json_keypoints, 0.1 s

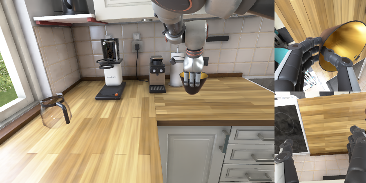R 595 81 1297, 0 0 -100, 0 100 0, 126, tips 0 -75 145, 23 74 147, 0 74 147, -23 74 147. L 528 460 1006, 36 -13 -92, 87 -32 38, 0, tips 0 7 144, 23 -4 145, 0 -8 147, -23 -2 145. Base. Camera -129 655 1238, 92 8 -38, 7 -100 -5
{"right": {"points": [595.0, 80.4, 1416.7, 595.1, 7.6, 1296.6, 595.1, 153.7, 1296.8], "thumb": [0.0, -75.3, 145.1], "index": [23.0, 73.6, 146.7], "middle": [0.0, 73.6, 146.7], "ring": [-23.0, 73.6, 146.7]}, "left": {"points": [484.5, 475.7, 1117.1, 536.5, 456.5, 1010.2, 519.2, 462.9, 1002.5], "thumb": [0.0, 7.0, 143.7], "index": [23.0, -4.0, 145.5], "middle": [0.0, -8.4, 146.6], "ring": [-23.0, -2.4, 144.5]}, "base": [0.0, 0.0, 0.000]}

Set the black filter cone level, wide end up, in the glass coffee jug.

{"right": {"points": [595.7, 80.3, 1416.4, 595.7, 7.3, 1296.4, 595.8, 153.4, 1296.4]}, "left": {"points": [478.7, 484.2, 1126.6, 530.1, 465.4, 1019.4, 512.8, 471.7, 1011.8], "thumb": [0.0, -8.0, 135.4], "index": [23.0, 3.4, 142.5], "middle": [0.0, 3.7, 141.0], "ring": [-23.0, 2.2, 142.5]}}
